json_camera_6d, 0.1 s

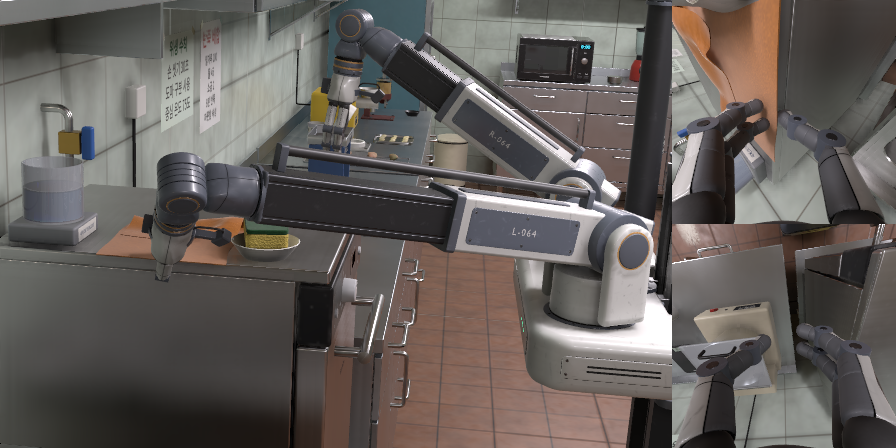R -2 -160 2113, -16 95 27, -20 24 -95, 28, tips 0 -23 146, 12 22 147, -12 22 147. L -258 62 1569, -23 47 85, -11 86 -50, 11, tips 0 1 145, 12 -30 147, -12 -24 147. Camera 1632, 4 -97 -25
{"right": {"position": [-0.002, -0.160, 2.113], "rotation": [0.966, 0.209, -0.152, -0.200, 0.235, -0.951], "gripper": 0.028, "thumb": [0.000, -0.023, 0.146], "index": [0.012, 0.022, 0.147], "middle": [-0.012, 0.022, 0.147]}, "left": {"position": [-0.258, 0.062, 1.569], "rotation": [0.967, 0.207, 0.147, -0.108, 0.859, -0.500], "gripper": 0.011, "thumb": [0.000, 0.001, 0.145], "index": [0.012, -0.030, 0.147], "middle": [-0.012, -0.024, 0.147]}}

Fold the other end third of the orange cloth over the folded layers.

{"right": {"position": [-0.003, -0.160, 2.113], "rotation": [0.966, 0.208, -0.152, -0.200, 0.235, -0.951], "gripper": 0.028, "thumb": [0.000, -0.024, 0.146], "index": [0.012, 0.021, 0.147], "middle": [-0.012, 0.022, 0.147]}, "left": {"position": [-0.258, 0.062, 1.568], "rotation": [0.967, 0.206, 0.147, -0.107, 0.859, -0.501], "gripper": 0.006, "thumb": [0.000, 0.001, 0.145], "index": [0.012, -0.025, 0.146], "middle": [-0.012, -0.018, 0.147]}}
